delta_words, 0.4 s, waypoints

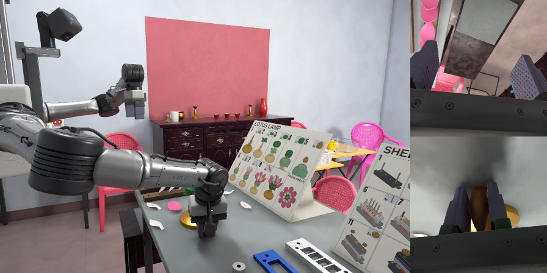R 1 379 663, -5 97 22, -97 0 -22, 24. L -295 101 1093, 0 100 0, -57 0 82, 94. Base. Camera 1178, 0 17 98, 100 0 0

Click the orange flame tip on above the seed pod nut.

R up 33 near 3 close 24 B500500500
